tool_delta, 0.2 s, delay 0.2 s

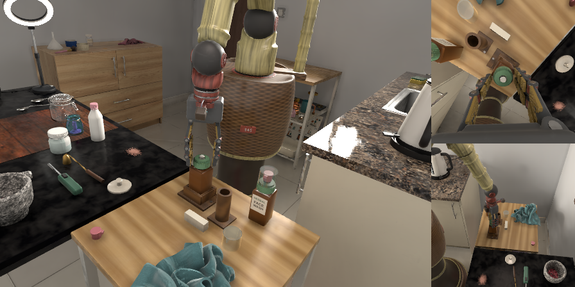R -7 415 703, 0 100 0, -100 0 7, 58. Base. Camera 553, 3 46 89, 100 -8 0

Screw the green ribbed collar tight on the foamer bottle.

R499500501500500393500
